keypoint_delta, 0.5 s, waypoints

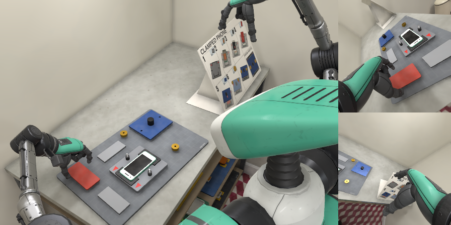R 199 385 840, 0 100 0, -65 0 76, 96, tips 15 -12 123, 23 106 124, 6 106 125, -10 40 66, -21 39 59. L -299 745 625, 1 100 0, -65 0 -76, 44, tips 15 -6 124, 15 -87 126, 6 -44 74, -10 -40 66, -22 -39 59. Base. Camera 795, -1 64 77, 100 1 0

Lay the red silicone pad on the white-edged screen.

R500500500500500500500500500t500500500i500500500m500500500r500500500l500500500 L501520499501501505495501498t500498500i500502500m500500500r500500499l501500500 B500500500
